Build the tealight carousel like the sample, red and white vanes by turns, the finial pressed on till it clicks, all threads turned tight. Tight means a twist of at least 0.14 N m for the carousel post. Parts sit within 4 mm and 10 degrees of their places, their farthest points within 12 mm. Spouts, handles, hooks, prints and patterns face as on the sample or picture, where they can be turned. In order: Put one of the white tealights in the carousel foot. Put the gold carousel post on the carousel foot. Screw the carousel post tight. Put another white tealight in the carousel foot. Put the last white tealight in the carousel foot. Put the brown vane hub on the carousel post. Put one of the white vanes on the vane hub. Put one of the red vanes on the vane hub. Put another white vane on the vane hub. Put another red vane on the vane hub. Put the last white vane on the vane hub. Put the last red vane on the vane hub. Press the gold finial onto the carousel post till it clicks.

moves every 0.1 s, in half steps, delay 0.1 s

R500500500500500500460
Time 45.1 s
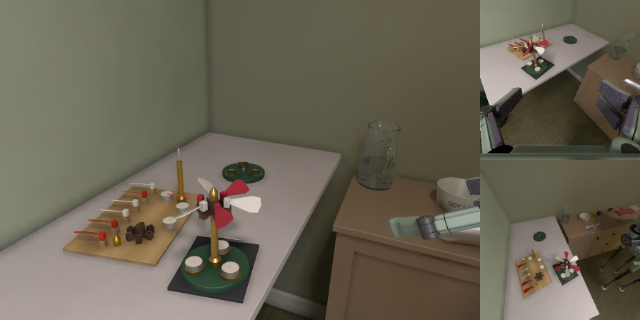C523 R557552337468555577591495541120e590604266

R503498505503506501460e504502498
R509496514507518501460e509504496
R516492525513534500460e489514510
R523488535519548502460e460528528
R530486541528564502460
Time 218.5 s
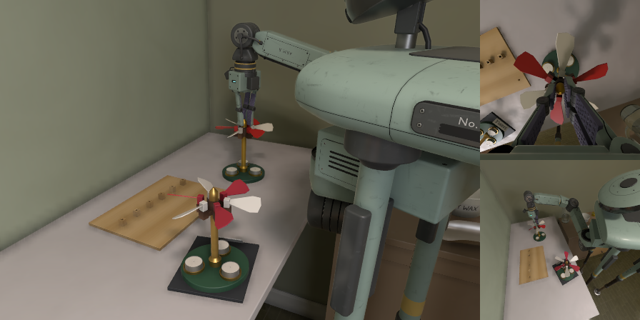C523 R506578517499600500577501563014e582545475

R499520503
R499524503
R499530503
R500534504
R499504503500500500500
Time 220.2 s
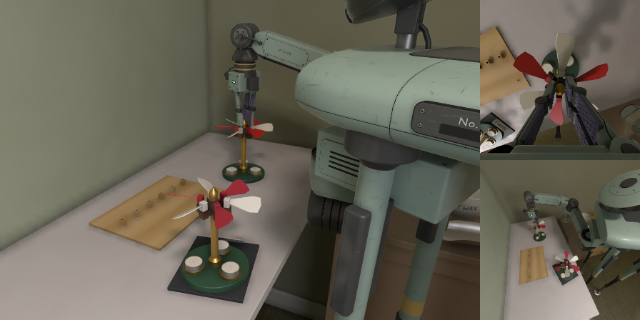C523 R506578517499600500577500563028e581545475

R500500500
hold
hold
R500502500
R500504500
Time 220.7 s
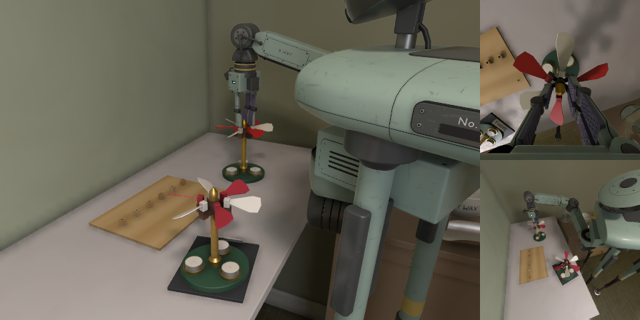C523 R506578517499600500577500563028e582545475

hold
R500504500500502500500
R500504500500508500500
R500504500500510500500
hold
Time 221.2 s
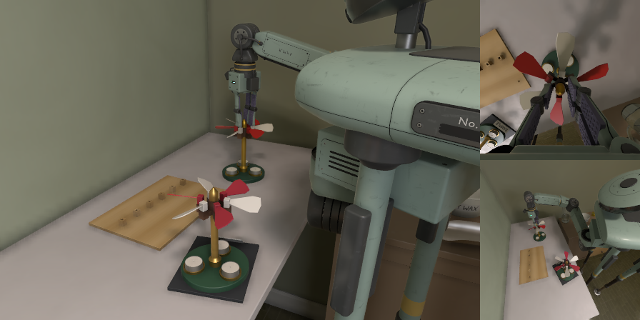C523 R506578517499600501580500560029e582545475

hold
R500496500
R500488500
R500476500
R496468497
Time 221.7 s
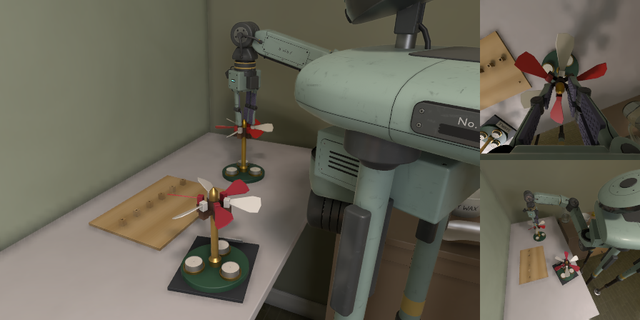C523 R506575517499600501580500559028e581544474

R483460482
R465460463500498500500
R440476438500492500500
R422502417499488498500
R411522409499486498500e453512522
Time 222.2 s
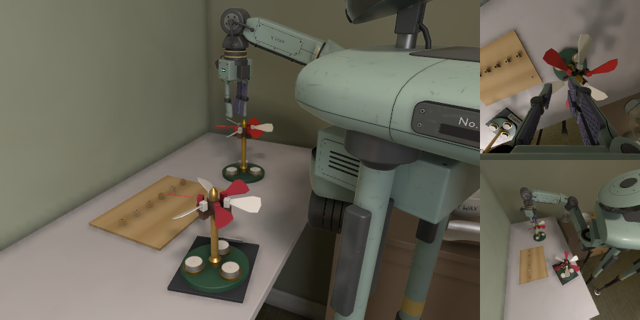C523 R495569505500600501578500563028e574539474

R410532407500484500500e446524530
R413540408498484501500e445520524
R412542406498484501500e439508515
R414544410498486501500e435506513
R415546412500486500500e422530523
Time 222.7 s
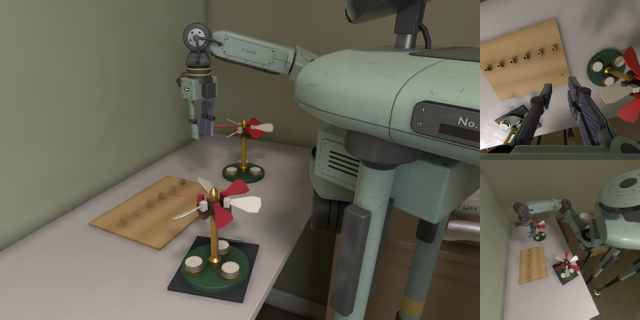C523 R472579481500600500568500573029e558542479

R414550410500484500500e413538521
R416550411499484503500e414526509
R417550413499484503500e413514499
R416552411498484501500
R416552416500486500500
